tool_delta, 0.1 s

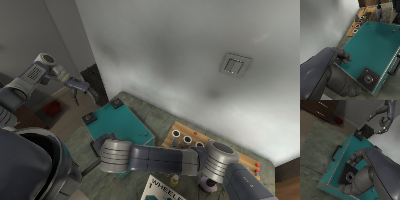R -165 531 194, 0 100 -1, -64 0 77, 53, tips 16 9 125, 24 77 125, 7 77 126, -10 43 56, -22 41 51. L -326 507 446, 4 97 -26, -99 0 -17, 72, tips 15 -3 125, 24 -90 125, 7 -90 125, -10 -40 66, -22 -39 59. Base. Camera 780, 0 74 68, 100 0 0

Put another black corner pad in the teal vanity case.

R499501506500499500485t501524497i499488498m499487497r500500500l500500500 L500500500500500500501t500500500i500500500m500500500r500500500l500500500 B500500500
